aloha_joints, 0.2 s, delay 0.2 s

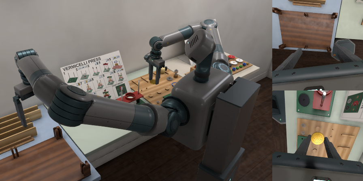R joints 112 56 -115 121 -83 78 -16, 510 -307 130, 0 0 -100, 98 -22 0, 53. L joints -16 123 21 97 122 -88 17, 501 519 340, 0 0 -100, 0 -100 0, 128. Torso joints 676. Base. Camera -373 969 1080, 52 -65 -56, -77 -64 3
[-0.280, 2.151, 0.359, 1.695, 2.125, -1.528, 0.300, 1.00, 1.951, 0.985, -2.011, 2.108, -1.453, 1.365, -0.283, 0.41, 0.676, 0.000, 0.000, 0.000]

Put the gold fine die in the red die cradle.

[-0.279, 2.149, 0.358, 1.697, 2.123, -1.527, 0.300, 1.00, 2.028, 0.793, -1.914, 2.040, -1.290, 1.424, -0.176, 0.37, 0.677, 0.000, 0.000, 0.000]
